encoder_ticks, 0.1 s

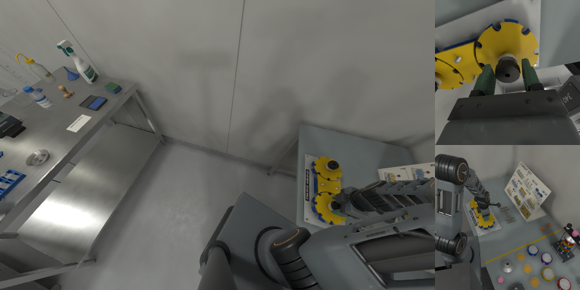R joints 29 22 131 0 27 51, 351 -161 957, -1 0 -100, -98 -17 1, 51. Torso joints 588. Base. Camera -3 204 1600, 43 28 -86, 55 -84 0
2378,2296,3542,2048,2359,2628,51,588,0,0,2048

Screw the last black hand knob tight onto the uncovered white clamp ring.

2380,2295,3544,2056,2356,2267,51,588,0,0,2048
